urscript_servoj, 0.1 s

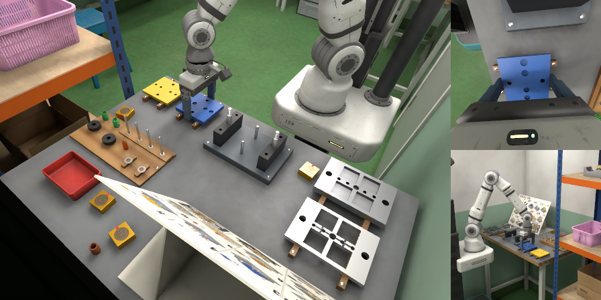R joints 41 17 129 0 35 49, 356 -259 29, 0 0 -100, 100 1 0, 96. Torso joints 393. Camera 850 153 545, -57 -36 -74, -58 81 6
servoj([0.7155, 0.2919, 2.2436, -0.0086, 0.6050, 0.8532])
rq_move(32)
set_torso([0.393])

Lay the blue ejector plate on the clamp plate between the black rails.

servoj([0.7158, 0.2810, 2.2412, -0.0075, 0.6192, 0.8519])
rq_move(56)
